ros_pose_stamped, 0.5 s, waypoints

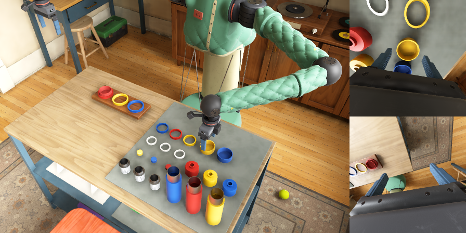R 781 -495 328, 0 0 -100, 0 -100 0, 110. L 741 420 69, 0 0 -100, -100 -9 0, 80. Base. Camera 1509 828 1080, -56 -43 -71, -60 80 -1
right_pose: {position: {x: 0.7810, y: -0.4950, z: 0.3280}, orientation: {x: 1.000, y: 0.000, z: 0.001, w: 0.001}}
right_gripper: {position: 0.1100}
left_pose: {position: {x: 0.7410, y: 0.4200, z: 0.0691}, orientation: {x: 0.738, y: -0.675, z: -0.001, w: 0.001}}
left_gripper: {position: 0.0805}
base: {forward: 0.0000, left: 0.0000, turn_left: 0.000}

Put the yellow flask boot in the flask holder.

right_pose: {position: {x: 0.7807, y: -0.4954, z: 0.3281}, orientation: {x: 1.000, y: 0.000, z: 0.002, w: 0.001}}
left_pose: {position: {x: 0.7407, y: 0.4189, z: 0.0345}, orientation: {x: 0.738, y: -0.675, z: -0.002, w: 0.000}}
